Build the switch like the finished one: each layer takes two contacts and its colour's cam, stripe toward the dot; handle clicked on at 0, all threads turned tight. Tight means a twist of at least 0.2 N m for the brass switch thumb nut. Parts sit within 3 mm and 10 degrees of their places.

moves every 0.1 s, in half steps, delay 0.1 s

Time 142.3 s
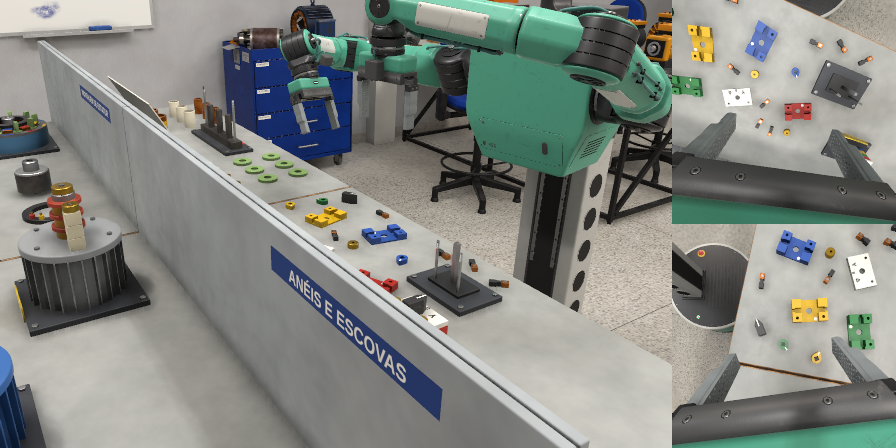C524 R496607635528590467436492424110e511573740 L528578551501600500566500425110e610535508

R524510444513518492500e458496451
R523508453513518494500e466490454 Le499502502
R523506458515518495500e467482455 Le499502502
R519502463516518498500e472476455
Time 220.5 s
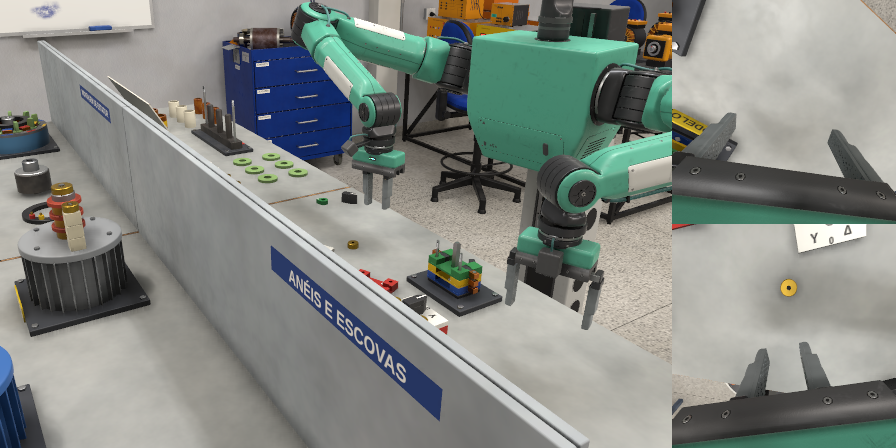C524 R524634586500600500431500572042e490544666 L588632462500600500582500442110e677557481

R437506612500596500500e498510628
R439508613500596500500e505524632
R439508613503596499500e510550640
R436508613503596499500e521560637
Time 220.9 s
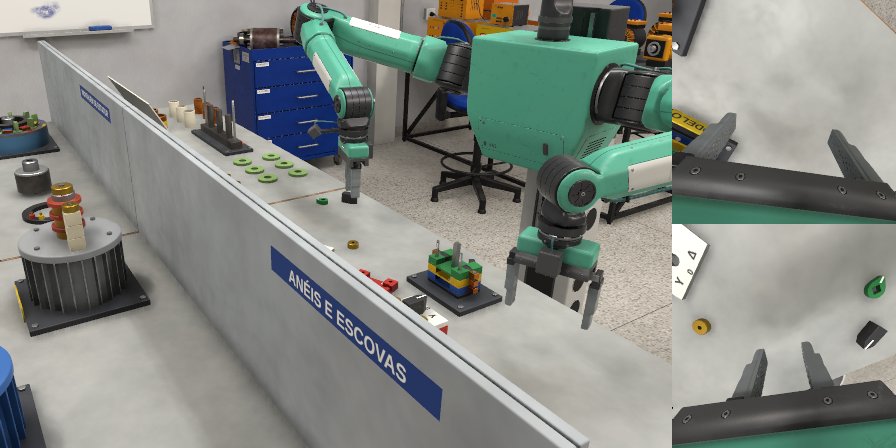C524 R511635610500600500495501600042e491550696 L587632463500600500582500442110e677557481

R437510612502592501503e532564638
R443514603502584501500
R451522590502568501500
R464526563502544501500
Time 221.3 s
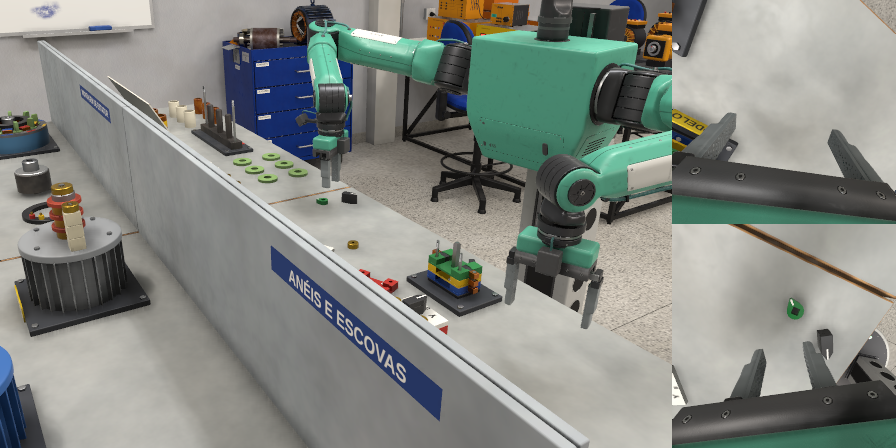C524 R499639632500600500553500585045e499562722 L587632463500600500582500442110e677557481

R480526535500524500500
R493516515
R500506504502502501500
hold
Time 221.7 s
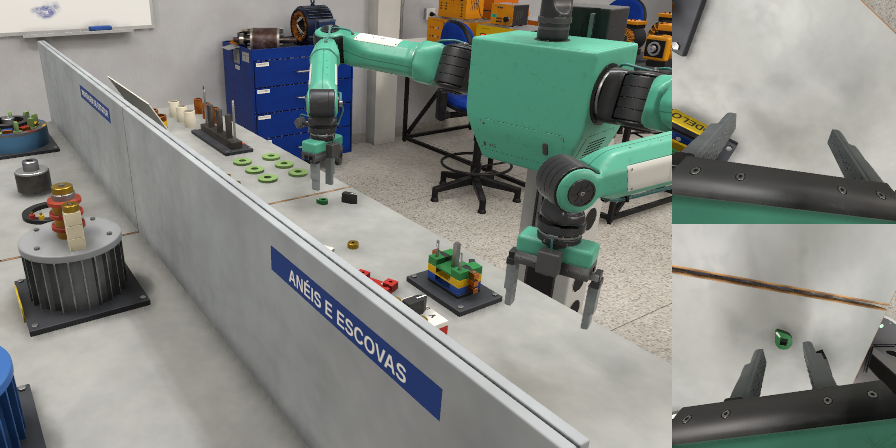C524 R496643636500600500562500578045e502564727 L587632463500600500582500442110e677557481

hold
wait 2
R503498499
hold
R503498499
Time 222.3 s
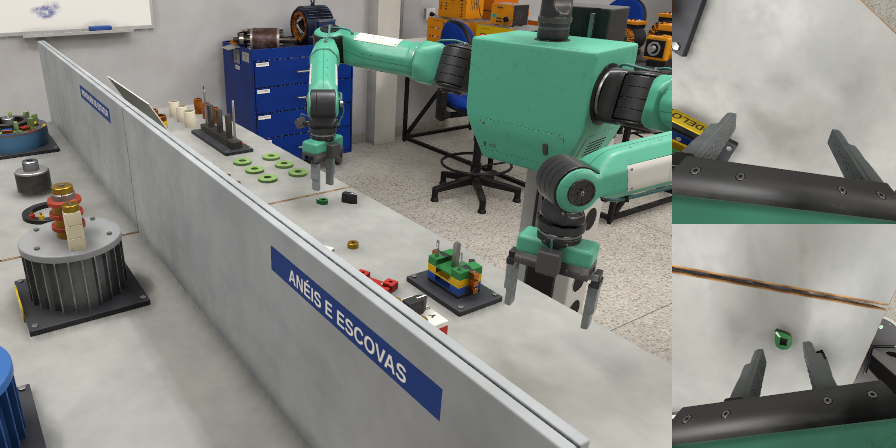C524 R496643636500600500562500579045e501564726 L587632463500600500582500442110e677557481

hold
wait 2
R503512499
R503526499e493514488
R503538499
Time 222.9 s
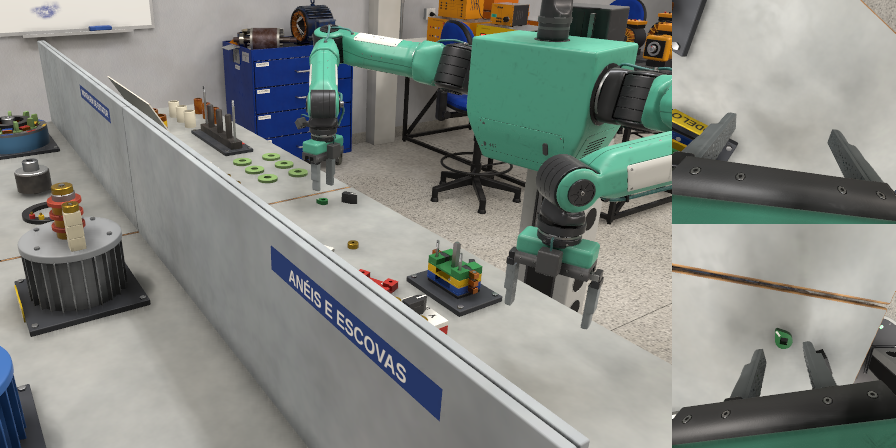C524 R496645636500600500562500579045e501565725 L587632463500600500582500442110e677557481

R500540500
R502532501
R502522501500502500460
R502510501500502500460
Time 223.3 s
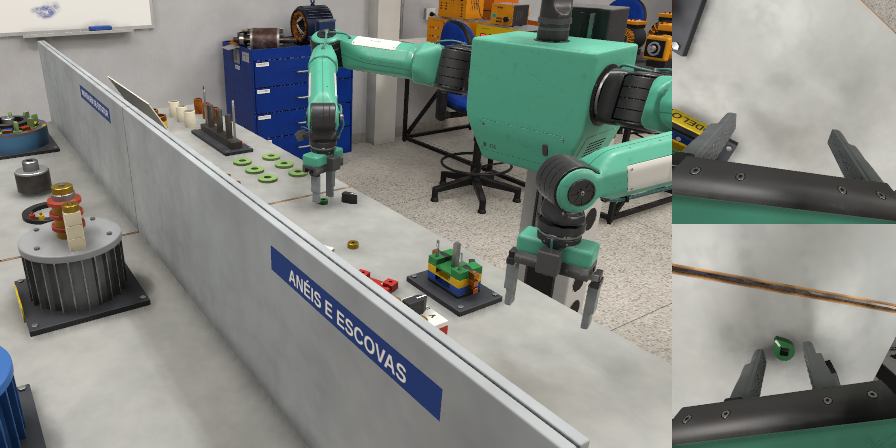C524 R496652636500600501562500578045e499567724 L587632463500600500582500442110e677557481

R502502501500500500460
R502498501499500502476
R503494499
R505480496500500500500
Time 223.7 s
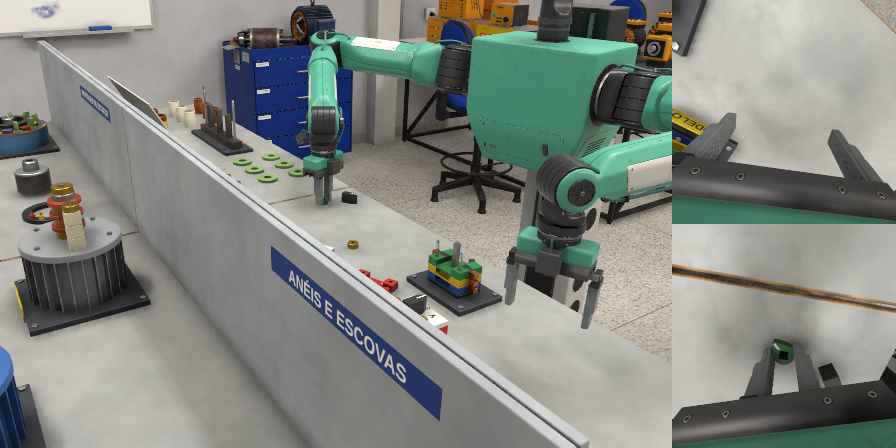C524 R496653636500600500563500578023e500567724 L587632463500600500582500442110e677557481

R509464487500496500500
R524454459500484500500
R543452430500470500500
R554456409500448500500e458462399
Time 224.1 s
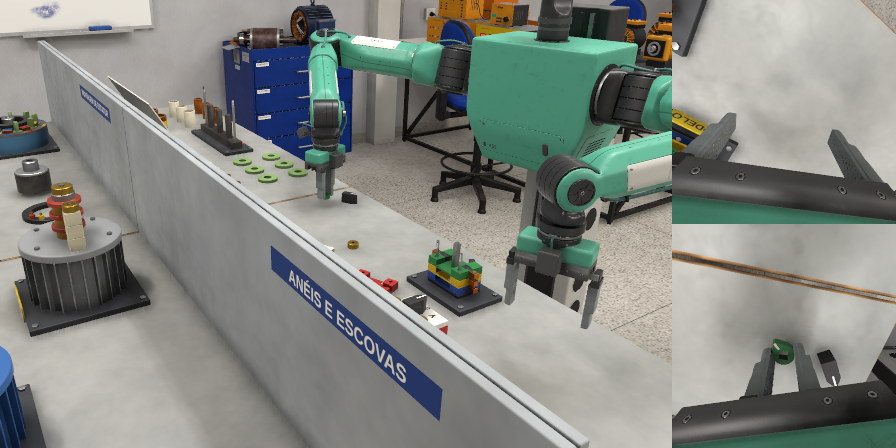C524 R500646630500600500556500583023e496564716 L587632463500600500582500442110e677557481

R559464398500430500500e459460380
R564470394500416500500e464466367
R565472392498408499500e473472368
R562470393498404499500e483478368
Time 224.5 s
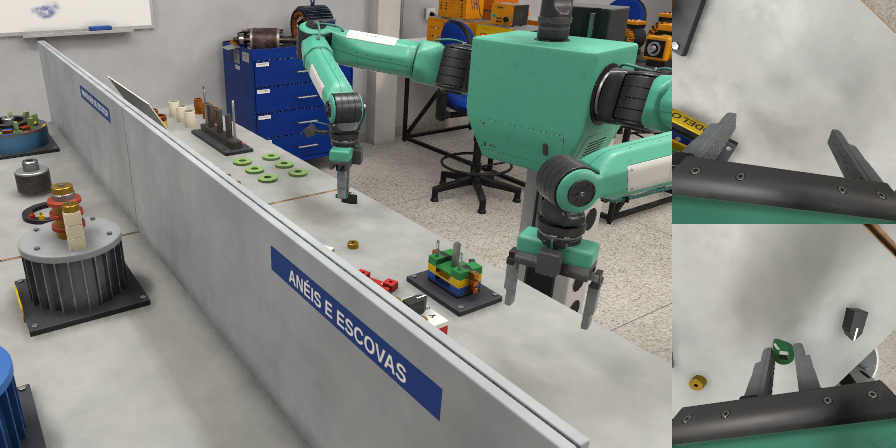C524 R512639608499600501505499600023e488556690 L587632463500600500582500442110e677557481

R563470395498404499500e493480371
R563472395498406499500e502482372
R562472393498406499500
R561472394499406502500
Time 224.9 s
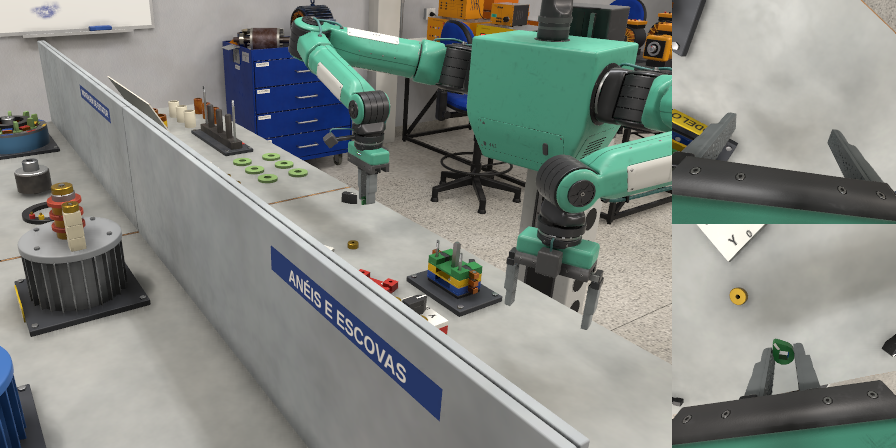C524 R525633584500600501439500579023e488552662 L587632463500600500582500442110e677557481

R563472395499404502500
R562472397498404499500
R562472397498406499500e539500389
R561472394498404499500e546500389
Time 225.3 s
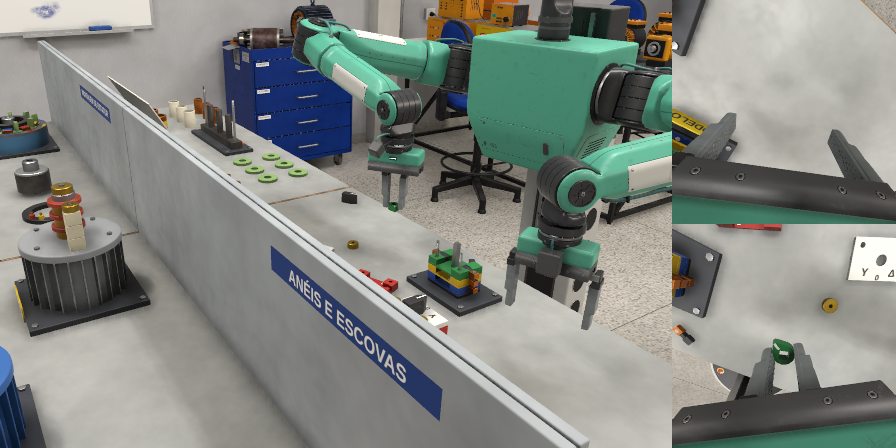C524 R538627561500600501402500521023e495551637 L588632462500600500582500442110e677557481

R560472396498406499500
R561472394497406501500
R562476397497408501500
R558482404497420501500
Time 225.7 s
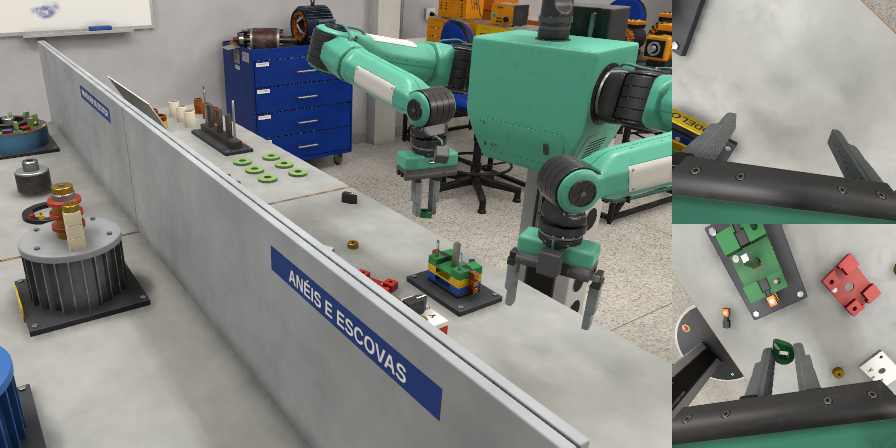C524 R552622538500600501412500453023e507553615 L588632462500600500582500442110e677557481

R549492413498438499500
R535506439498462499500
R519516467499480502500
R505512489
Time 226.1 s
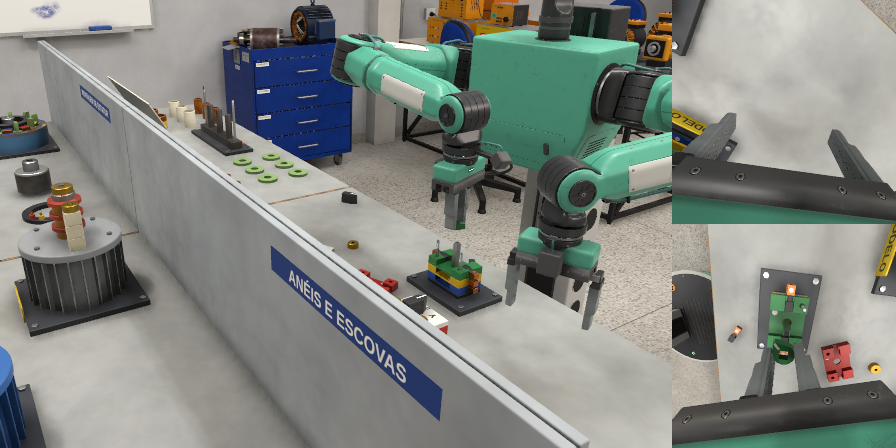C524 R561621521500600501437501423023e517556602 L588632462500600500582500442110e677557481

R500504500
R501498503498500499500
R501498503
R499500502
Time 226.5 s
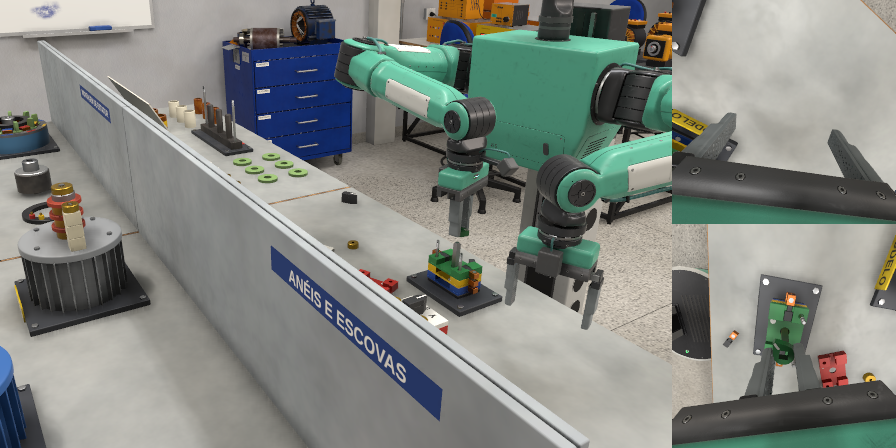C524 R562622520500600500438500421023e517557602 L587632463500600500581500442110e677557481

R499508502
R501518503
R501524503
R501528503
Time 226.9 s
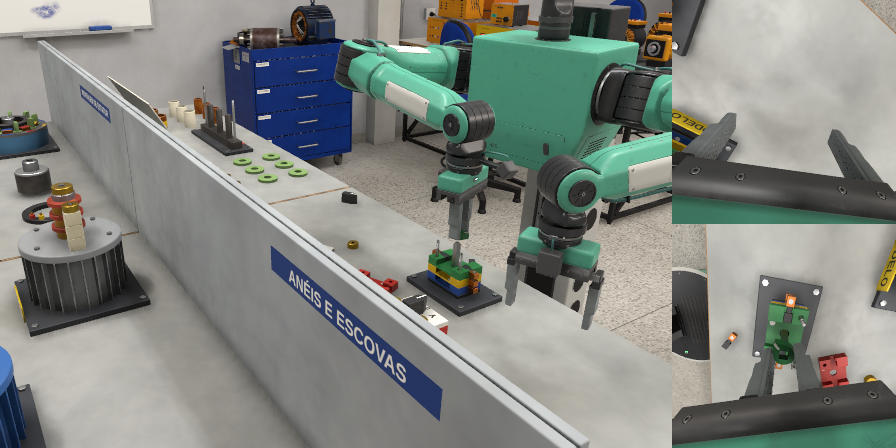C524 R561625520500600500438500421023e517559602 L588632462500600500582500442110e677557481

R501534503
R501542503
R502546501
R502544501
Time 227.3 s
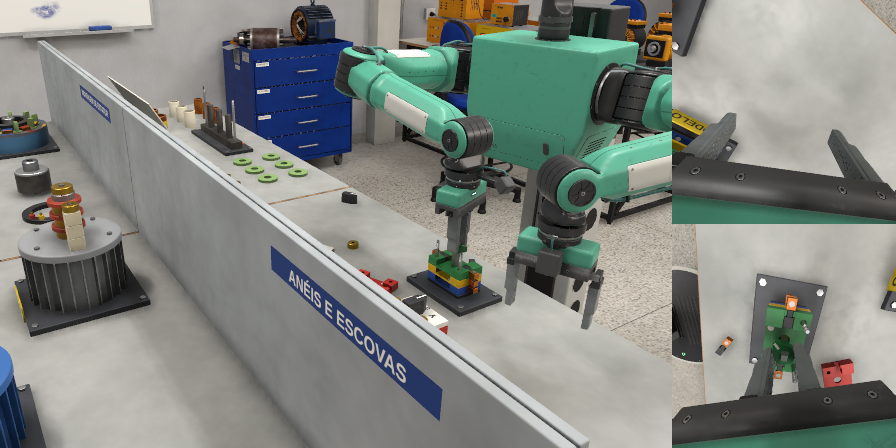C524 R561633520500600500438500421023e517563601 L587632463500600500582500442110e677557481

R502530501
R502516501500502500510
R502506501500502500509
R501502503
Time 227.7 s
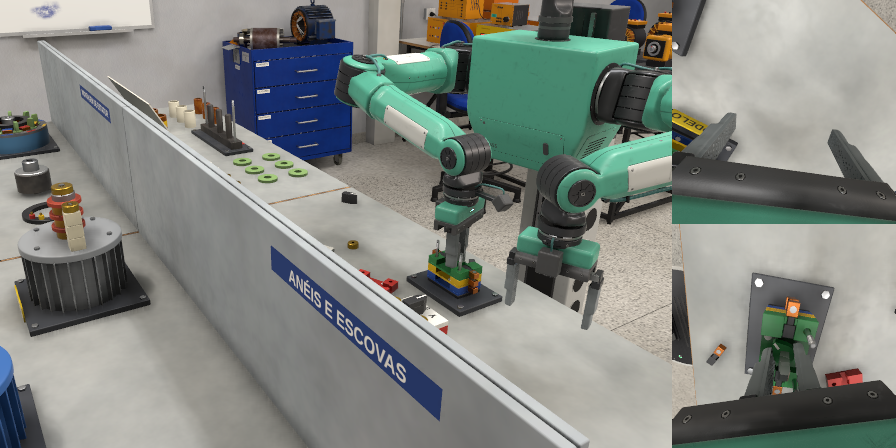C524 R562639520500600501438500422033e518566600 L587632462500600500582500442110e677557481

hold
R500494504
R501478503
R501460503 L501496503
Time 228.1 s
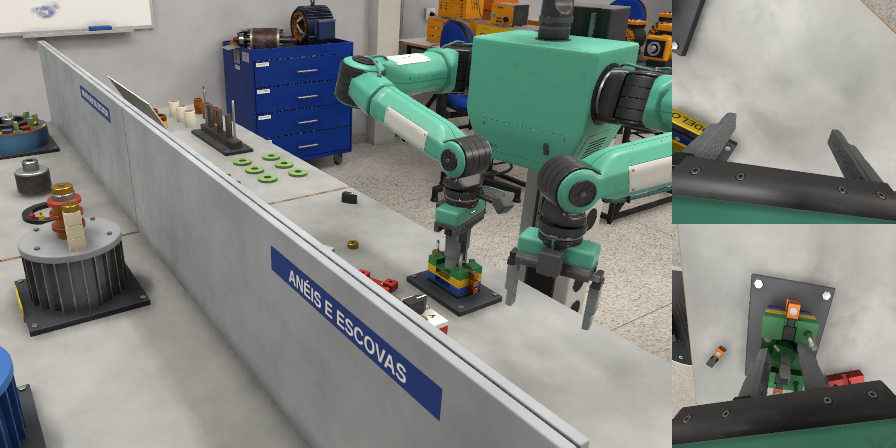C524 R562639520500600500438500422032e518565600 L588632462500600500582500442110e677557481

R500436504 L498488506
R494422506e500454507 L492478512
R474432514498506499500e487460520 L478476524
R448454526500516500500 L463480538
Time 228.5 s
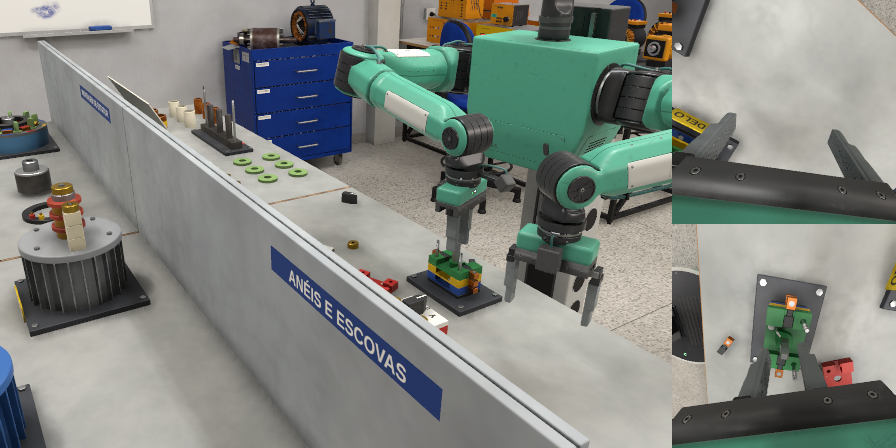C524 R560626521500600500437500422032e516557603 L586629464500600500582500442110e675556481

R417476539500538500500 L447490552
R399490549500558500500 L440498559
R390498552500572500500 L435504563
R390504552500578500500 L435506563e430492505
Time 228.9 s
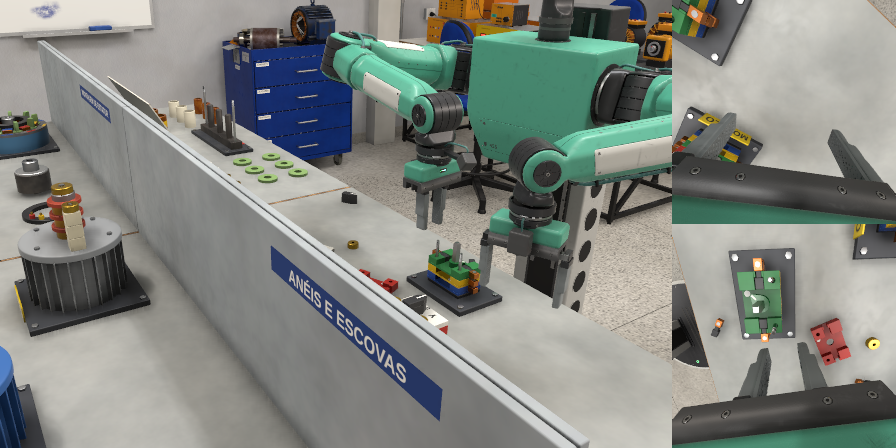C524 R542621529500600500416500446032e505554617 L575628474500600500582500442110e664555481

R390506552500580500500 L437508564
R390506552500582500500 L437508564
R390506552500582500500 L435510563
R388506551500582500500 L435510563
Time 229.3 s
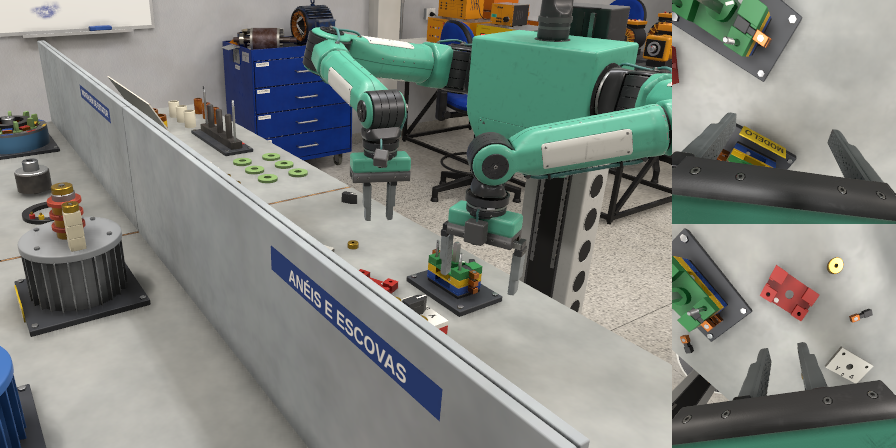C524 R519623540500600500400500504032e497554632 L561630487500600500582500442110e650554483

R390506552500580500500 L435508563
R390506552500580500500 L435508563e424502522
R390506552500582500500 L437510564e424504525
R391508551502582501500 L435510563e425508528
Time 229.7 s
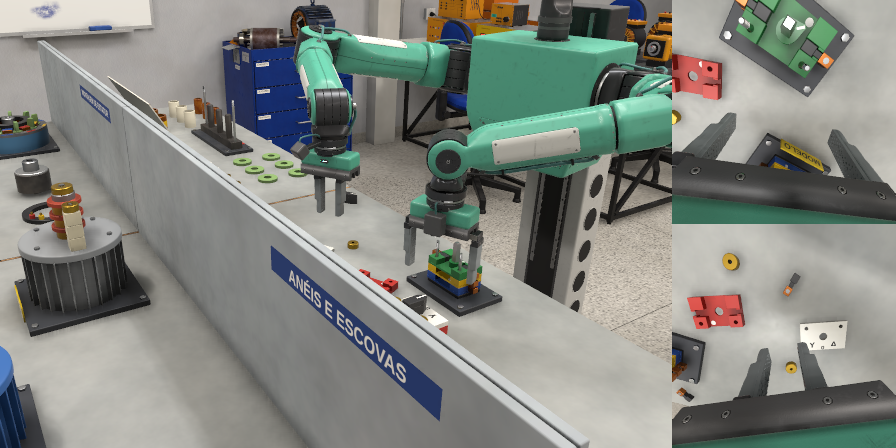C524 R494625551500600500420500560032e491555645 L547633500501600500582500442110e634554487

R401514546502574501500 L438510562e426512530
R415522540500564500500 L438510562e425510535
R443526530500544500500 L439514561
R470524516500522500500 L442516556
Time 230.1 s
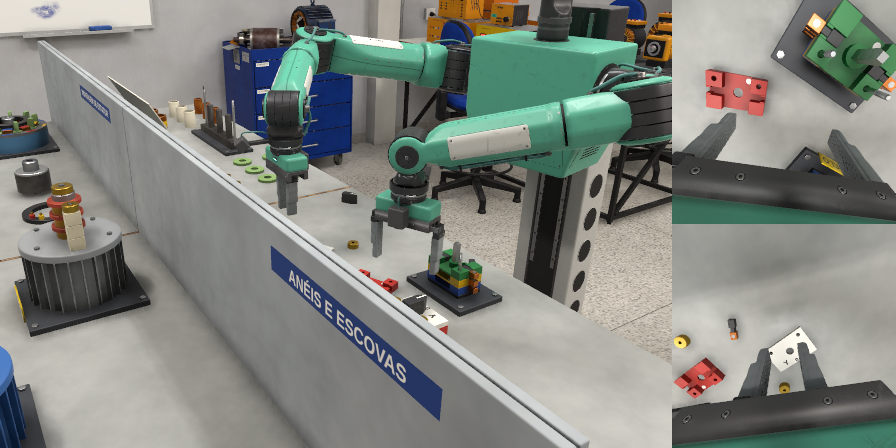C524 R474629560500600500461500592032e489558651 L533635514501600500582499442110e619556494

R491516506500508500500 L452522548
L464524537
R503498499501500503500 L479522522
L491516511
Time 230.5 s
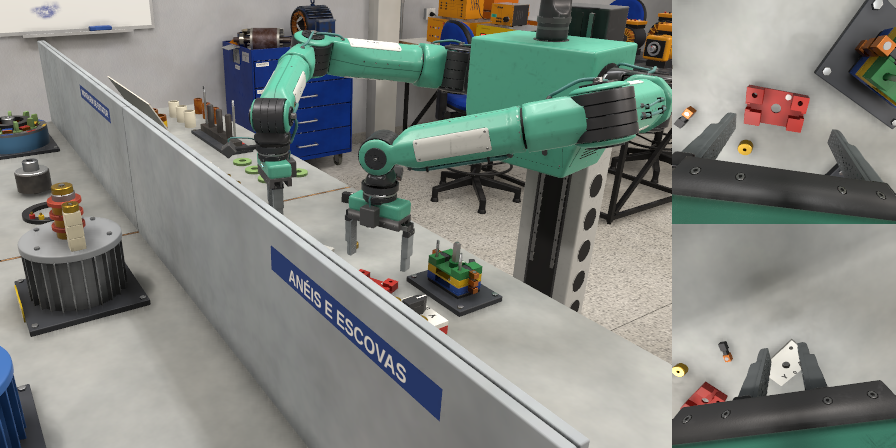C524 R472632561501600500467500594032e489559651 L523640523501600500582499442110e609560500

L500510504
hold
hold
hold
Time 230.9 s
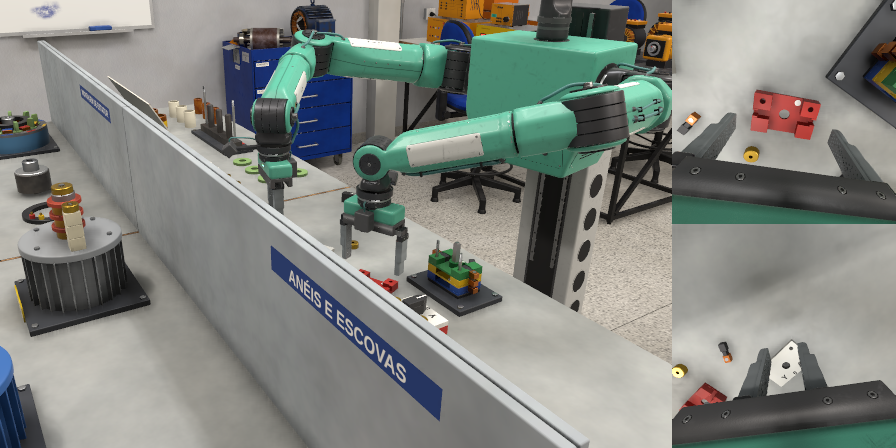C524 R472632561500600500466500594032e489559651 L522642524500600500582500442110e609561500

hold
hold
L503498499
L504498498
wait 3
L503514499500502500500
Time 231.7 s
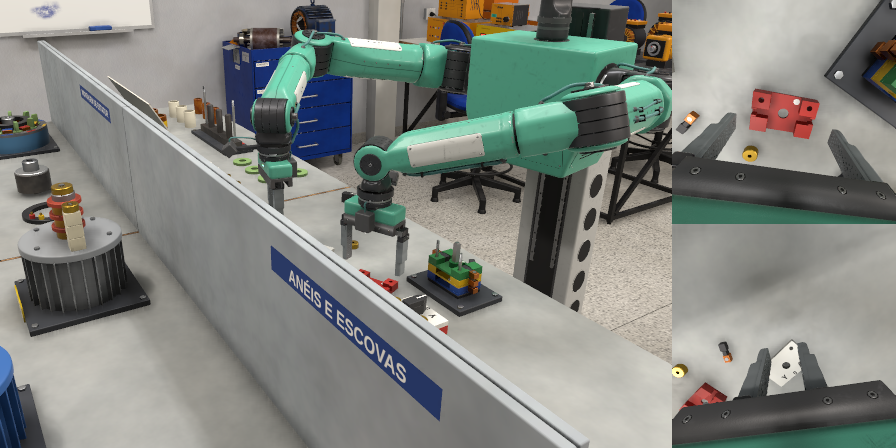C524 R472632561500600500466500594032e489559651 L522642523500600500582500442110e609561500

L503528499
R502498501 L502540501
L500540500
L502532501
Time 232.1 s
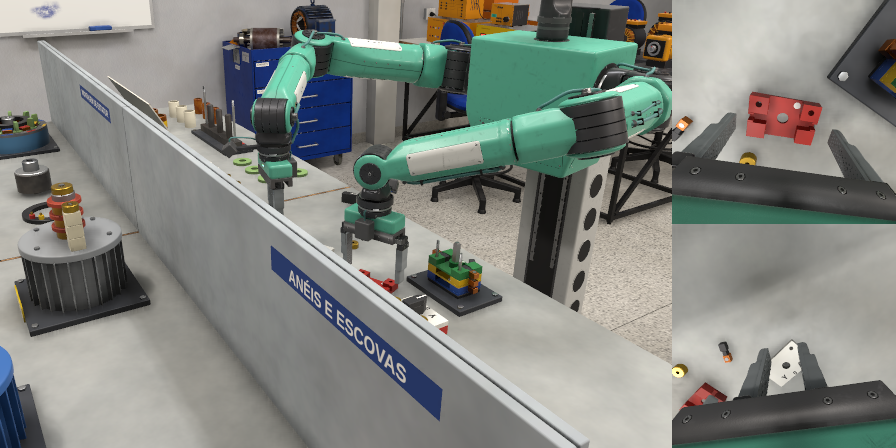C524 R472632561500600500466500594032e489559651 L522649523501600500581500441110e608566501

L503520499501500503460
L503510499501500503460
L503502499500500500460
L502498501500500500490
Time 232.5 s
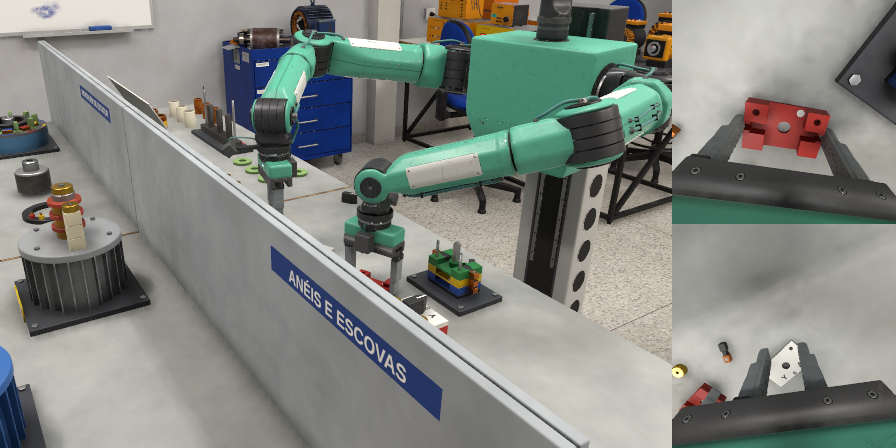C524 R472632561500600500466500594032e489559651 L523653523500600500581500441089e608567500

L502496501500500500490
L502480501500500500490
L504460500
L507440500500496500500
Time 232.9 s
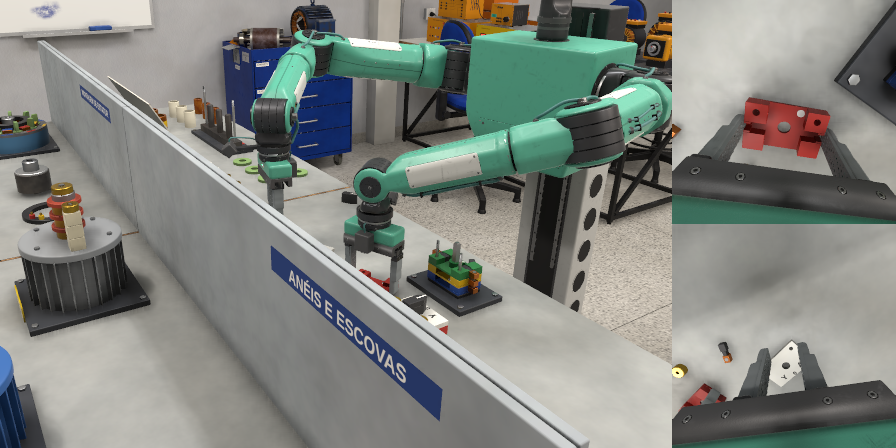C524 R471632561500600500466500594032e489559651 L522651523500600500581500441089e609565500

L512430500500488500500e508458498
L517430499500468500500
L523436498500448500500
L528442497500426500500
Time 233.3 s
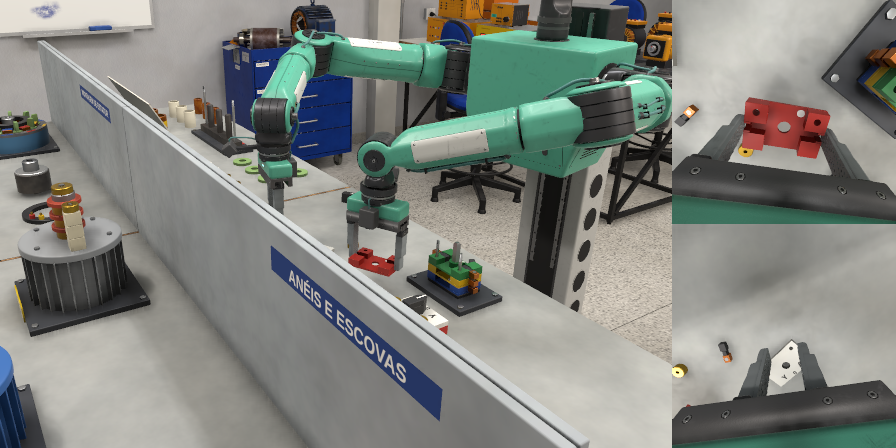C524 R471632561500600500466500594032e489559651 L525637523500600500590500456089e613556499

L534446496500410500500
L541452496502404501500
R503496499 L548458495502404501500e538458489
R507486497 L554464494500404500500
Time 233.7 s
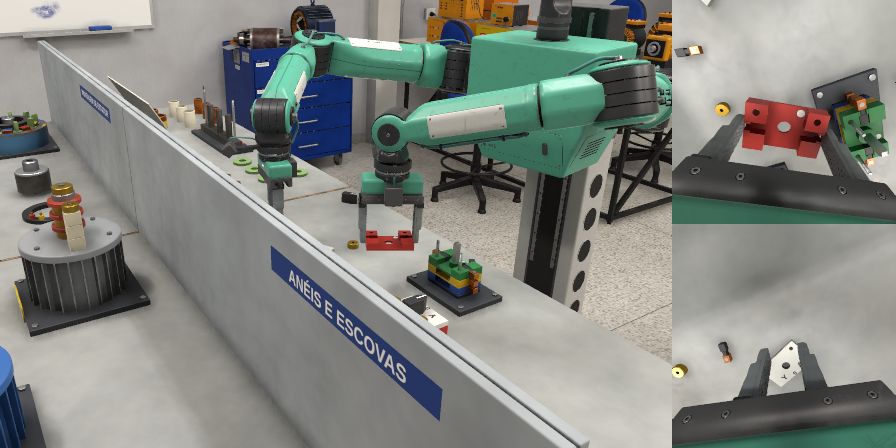C524 R471632561500600500466500594032e489559651 L532626522500600500598500519089e620547496

R510478492e505486484 L557470494500402500500
R521482478 L559478493500402500500
R535492461 L562482493500402500500
R546510447 L562486493502404501500
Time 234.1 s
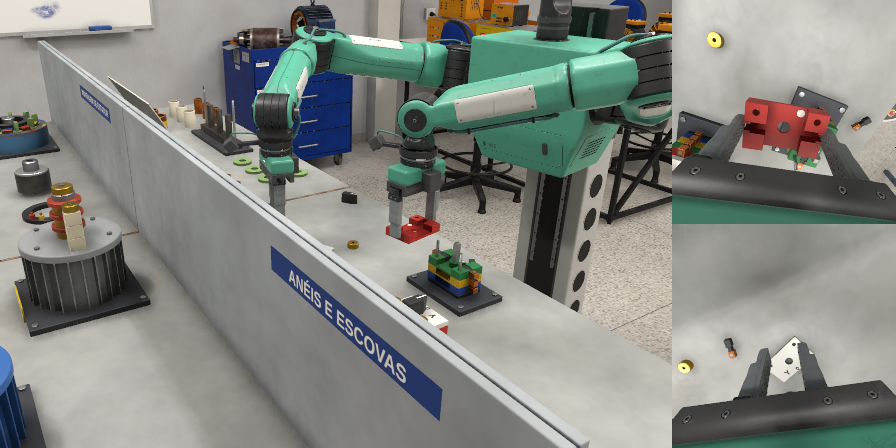C524 R474629558500600500466500594032e491556647 L544621521500600499561501579089e631539493

R552520438 L559490493502404501500e544470495
R555530438 L552492493500402500500
R552534441 L544496495500406500500
R544538450 L537504498500414500500
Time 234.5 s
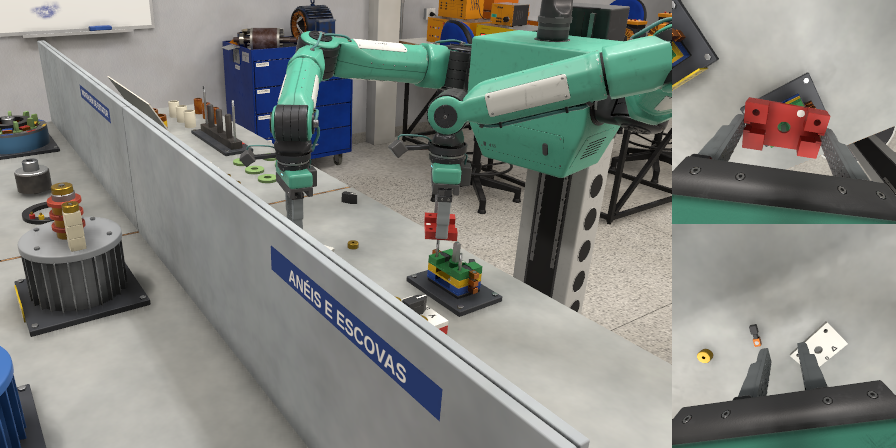C524 R485634545500600501466499594032e495560634 L556619519500600500494500600089e641532492

R532536461 L527510499500428500500
R520532480 L516510501500452500500e502492504
R510522492 L508508503500474500500
R503510499 L502504504
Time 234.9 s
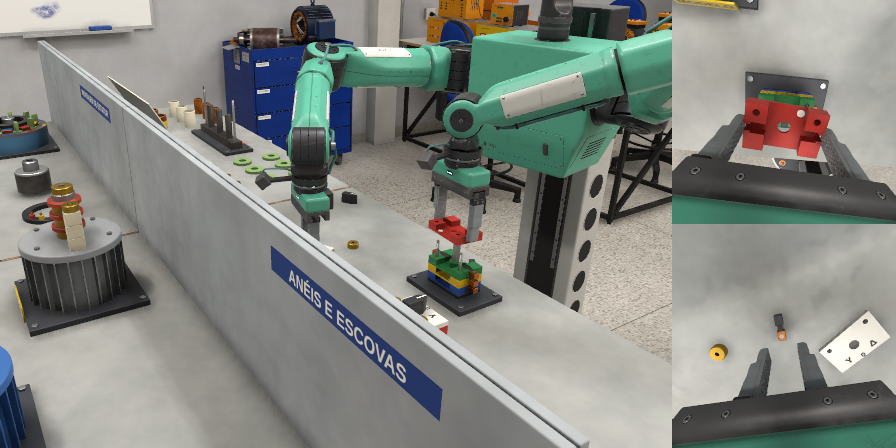C524 R491642537500600501466499594032e497564628 L561622518500600500451500587089e643530493

L502500501500498500500
L502498501
hold
hold
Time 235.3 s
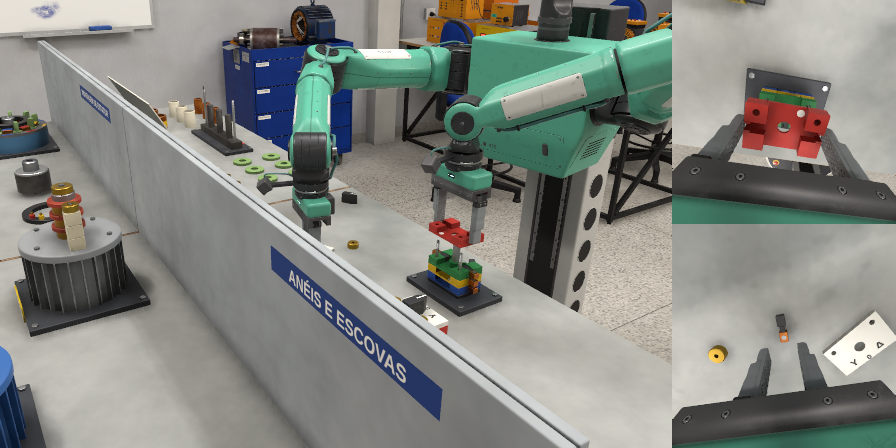C524 R491643537500600500466500594032e497564628 L561622518500600500448500586089e643531493

hold
R501498503 L501498503
R500498504 L500498504
hold
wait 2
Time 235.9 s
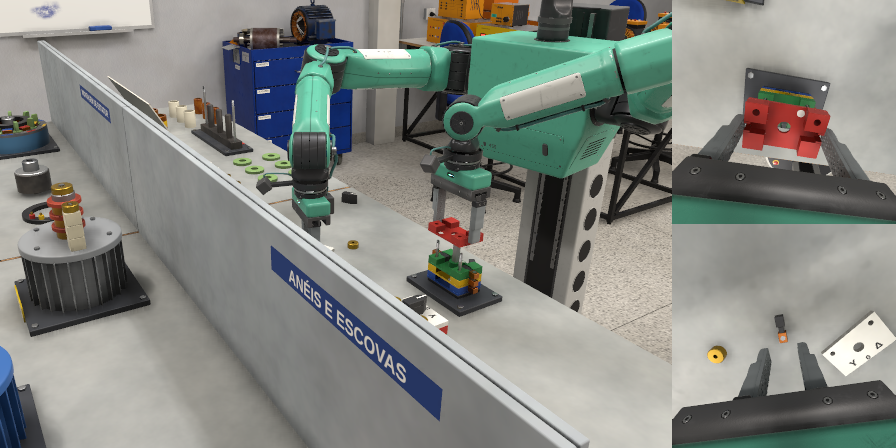C524 R491643538500600500466500594032e497564628 L561622519500600500448500586089e643530493

L506502506499498494500
L510508511498498492500
L508510510498500492500
L506512506499500494500
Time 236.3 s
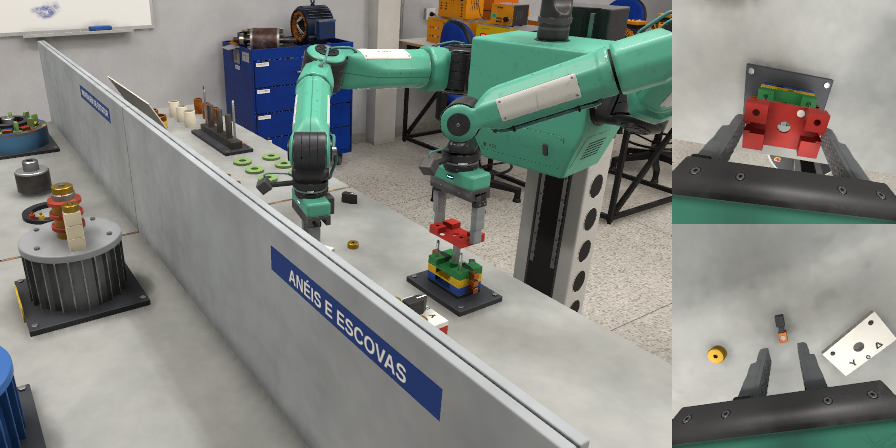C524 R491643538500600500466500594032e497564628 L562624520505600499448503585089e640530493

R502506501 L504516505
R502516501 L502520504
R502528501 L501526503
R501534503 L499532502
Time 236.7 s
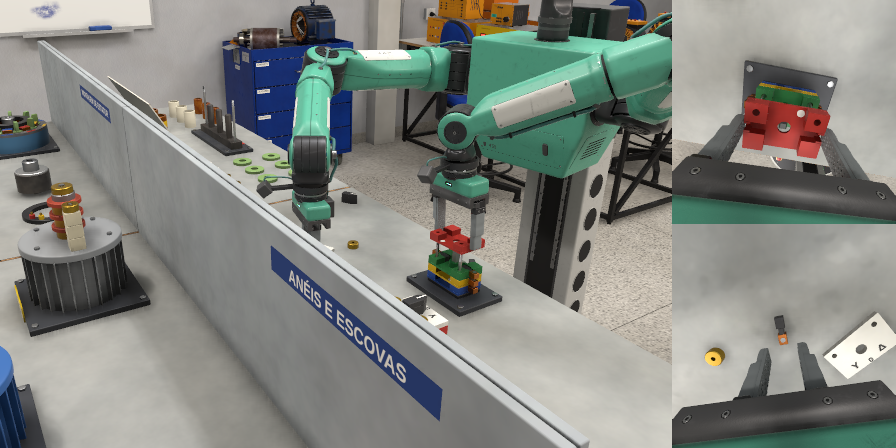C524 R491646537500600500466500594032e497566627 L562628520506600499448504585089e638532493

R501532503 L499534502
R501526503 L501532503502500501500
R501518503 L501524503501500506500
R502512501500500500468 L501514503503500509512
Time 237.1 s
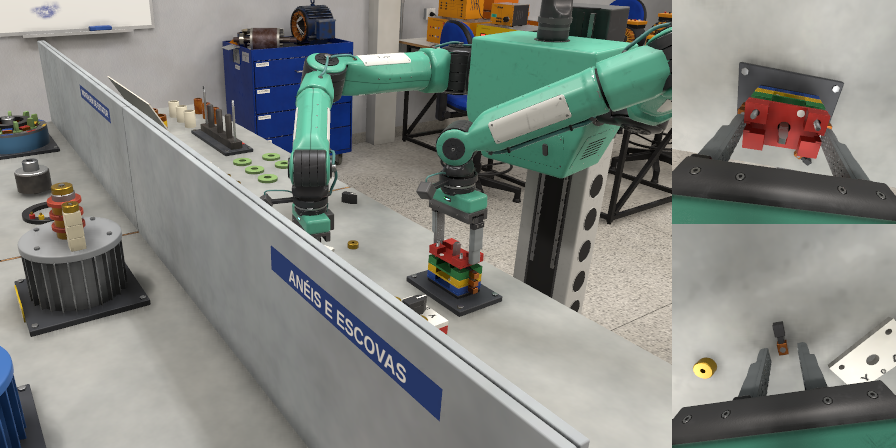C524 R491652538500600500466500594032e497570627 L562635520505600499448503585089e637536492

hold
L502500504501500503500
R501498503
R502496504 L502496501
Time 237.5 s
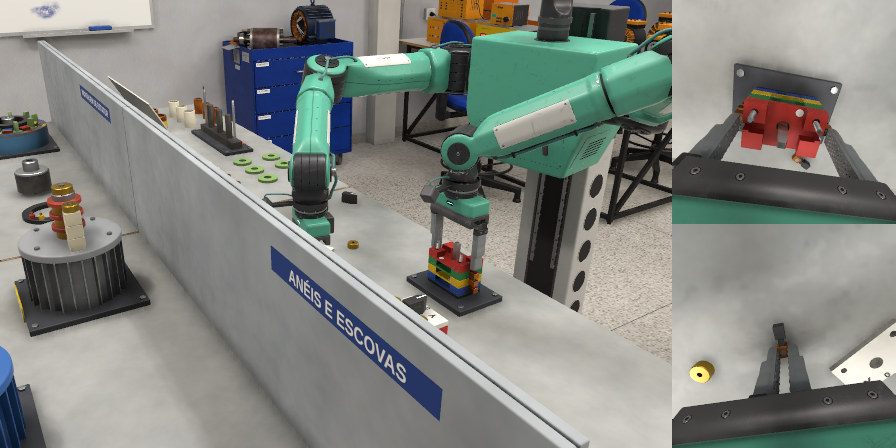C524 R491653538500600500466500594011e497570627 L562636521501600500448500585101e638537491

R506480502 L501484498
R516460501500494500500 L503470499
R543440499500472500500 L512452496500498500500e519476503
R573432497500448500500 L526440489500494500496
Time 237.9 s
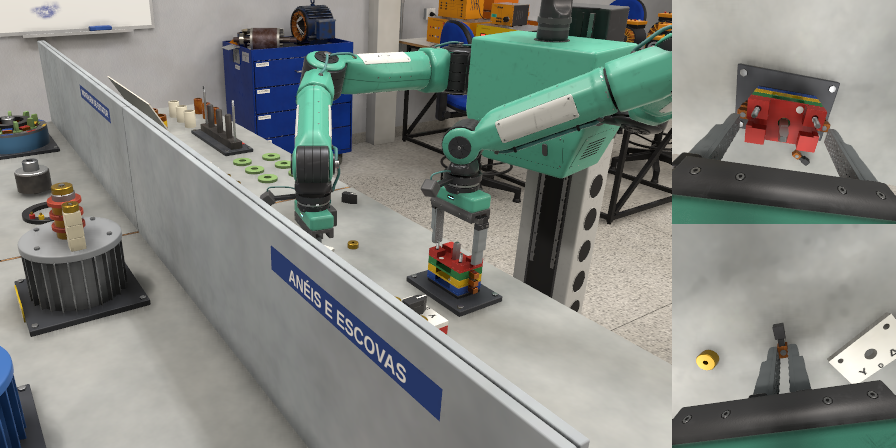C524 R495646537500600500458500591011e497566627 L563630520501600501447500585101e641534491

R596432495500424500500 L548444474500480500500e564490486
R609436494500408500500 L569458459500464500476e590512475
R613440492500404500500 L583476449499454502500e601518477
R614444493500404500500 L589486448499448502473e607532479
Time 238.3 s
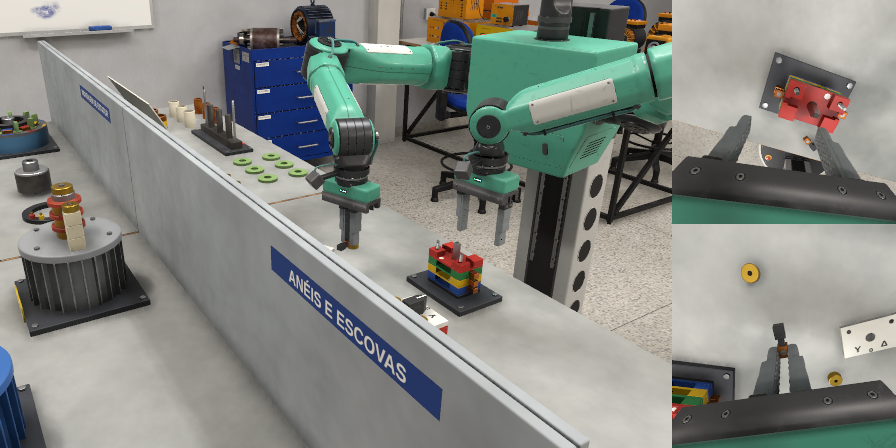C524 R517633536499600500413499549011e499558625 L576621512501600500429500571073e660533488

R613442495500402500500 L590494449500446500500e607542481
R615446496501402498500 L591500447498446499480e607554486
R613452495501404498500 L590508446498448499500e601550494
R605468496501410498500 L585518450500448500500e595556500
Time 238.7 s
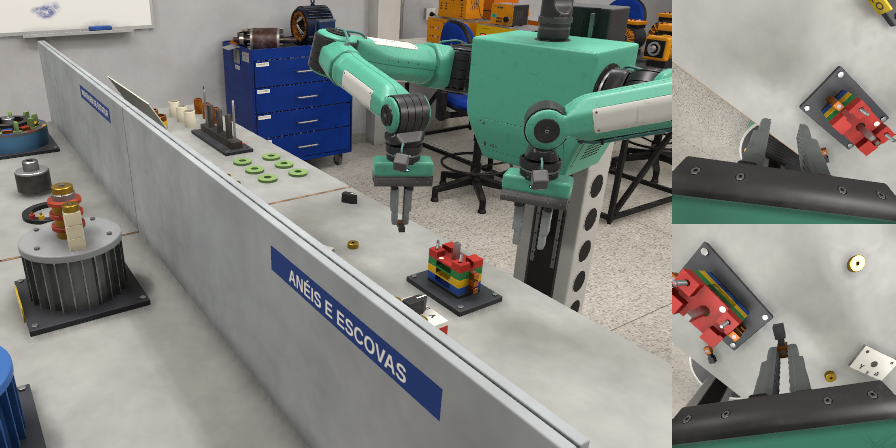C524 R541622534500600500402500479011e504553618 L595622500500600500407500538032e684544485

R580496497498434499500 L568530461500448500500e574558500
R553524499498460499500 L549542472500450500500
R523540501500482500500 L527540484498464499500
R508542503 L510530495498480499500
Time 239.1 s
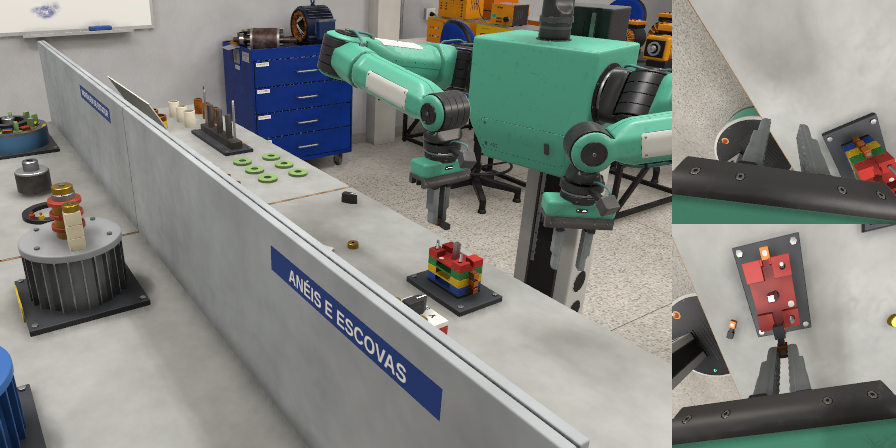C524 R554625533500600500415500447011e508555613 L607630493500600500400500504032e697553485

R501524503 L502516501498490499500
hold
R501498503 L501498503500500500500
hold
